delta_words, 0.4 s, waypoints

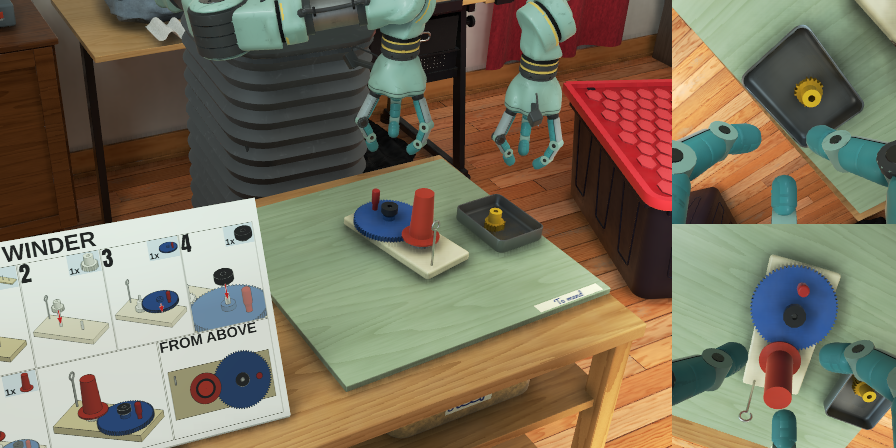R 116 723 1352, -1 100 -1, 91 1 42, 54, tips 0 -35 146, 30 17 146, -31 18 146. L 342 762 1383, 0 100 1, -93 0 -36, 35, tips 0 26 146, 23 -13 147, -22 -13 146. Base. Camera 925, 2 55 83, 100 -3 0

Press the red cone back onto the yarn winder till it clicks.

done
